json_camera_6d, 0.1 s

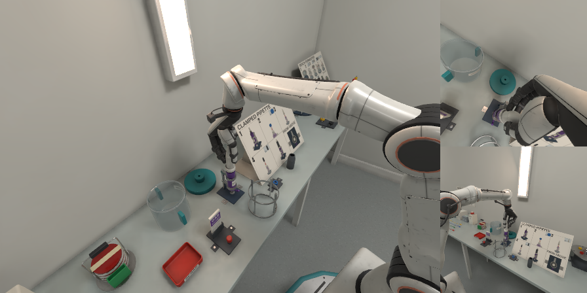R 36 43 751, 32 87 36, -60 -10 79, 22, tips 21 45 176, 34 87 178, 9 88 178, -15 61 80, -31 59 72. Base. Camera 702, -9 -79 -60
{"arm": {"position": [0.036, 0.043, 0.751], "rotation": [-0.729, 0.475, -0.493, -0.602, -0.105, 0.791], "gripper": 0.022, "thumb": [0.021, 0.045, 0.176], "index": [0.034, 0.087, 0.178], "middle": [0.009, 0.088, 0.178], "ring": [-0.015, 0.061, 0.080], "little": [-0.031, 0.059, 0.072]}, "base": [0.000, 0.000, 0.000]}

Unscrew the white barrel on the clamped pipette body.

{"arm": {"position": [0.034, 0.043, 0.748], "rotation": [-0.439, 0.575, -0.691, -0.807, 0.085, 0.584], "gripper": 0.006, "thumb": [0.025, 0.076, 0.164], "index": [0.031, 0.073, 0.173], "middle": [0.008, 0.073, 0.171], "ring": [-0.015, 0.061, 0.080], "little": [-0.030, 0.059, 0.072]}, "base": [0.000, 0.000, 0.000]}
